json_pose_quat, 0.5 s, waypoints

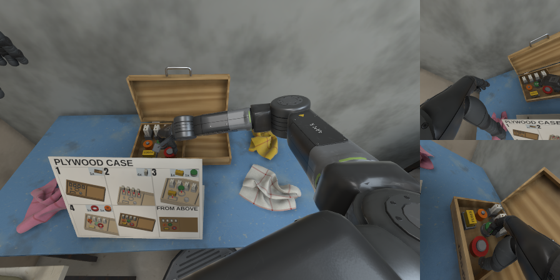R 535 -29 75, 6 3 -100, 90 42 7, 60, tips 15 9 124, 24 84 126, 6 84 125, -10 40 58, -22 41 52. L 456 196 495, 0 0 -100, -100 0 0, 96, tips 15 12 123, 21 -106 124, 4 -106 125, -13 -107 122, -28 -104 102. Base. Head -22 50. Camera 70 -28 647, 59 -24 -77, -37 -93 1
{"right": {"position": [0.535, -0.029, 0.075], "rotation": [0.016, 0.536, 0.844, 0.028], "gripper": 0.060, "thumb": [0.015, 0.009, 0.124], "index": [0.024, 0.084, 0.126], "middle": [0.006, 0.084, 0.125], "ring": [-0.010, 0.040, 0.058], "little": [-0.022, 0.041, 0.052]}, "left": {"position": [0.456, 0.196, 0.495], "rotation": [0.003, 0.707, -0.707, 0.000], "gripper": 0.096, "thumb": [0.015, 0.012, 0.123], "index": [0.021, -0.106, 0.124], "middle": [0.004, -0.106, 0.125], "ring": [-0.013, -0.107, 0.122], "little": [-0.028, -0.104, 0.102]}, "base": [0.000, 0.000, 0.000], "head": [-0.384, 0.872]}

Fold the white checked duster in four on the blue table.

{"right": {"position": [0.527, -0.088, 0.125], "rotation": [0.017, 0.536, 0.843, 0.029], "gripper": 0.059, "thumb": [0.015, 0.010, 0.124], "index": [0.024, 0.083, 0.126], "ring": [-0.010, 0.041, 0.065], "little": [-0.021, 0.040, 0.057]}, "left": {"rotation": [0.001, 0.707, -0.707, 0.000]}}
